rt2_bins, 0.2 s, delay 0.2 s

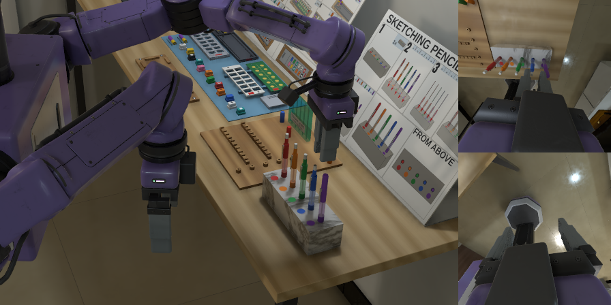R 340 -204 246, 0 0 -100, 0 -100 0, 94. L 601 77 191, -1 0 -100, 28 -96 0, 19. Base. Camera 442 -1065 953, -1 83 -56, 100 2 2

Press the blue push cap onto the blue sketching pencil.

0 128 128 128 128 128 128 0 123 167 128 128 129 125 204 128 128 128
